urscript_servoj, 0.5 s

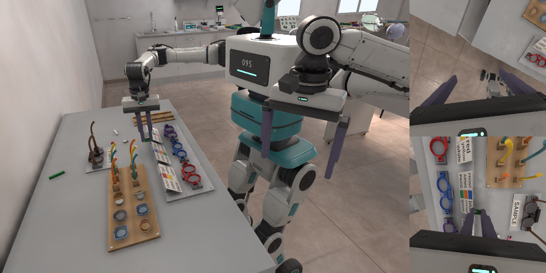R joints 89 41 -88 98 -90 91 -11, 477 -188 75, 0 1 -100, 93 -37 0, 19. L joints 139 81 -112 122 -70 109 -116, 320 370 219, 0 0 -100, 38 -93 0, 128. Torso joints 366. Base. Camera 719 649 534, -45 -75 -48, -85 53 -3
servoj([1.5553, 0.7181, -1.5391, 1.7148, -1.5792, 1.5862, -0.1971]) # right
rq_move(217) # right
servoj([2.4245, 1.4199, -1.9498, 2.1209, -1.2156, 1.9013, -2.0179]) # left
rq_move(0) # left
set_torso([0.366])
set_base([0.000, 0.000, 0.0000])

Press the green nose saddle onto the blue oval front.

servoj([1.5499, 0.6603, -1.5699, 2.0004, -1.5833, 1.5641, 0.0002]) # right
rq_move(255) # right
servoj([2.4241, 1.4199, -1.9501, 2.1220, -1.2164, 1.9004, -2.0174]) # left
set_base([0.000, 0.000, -0.0002])
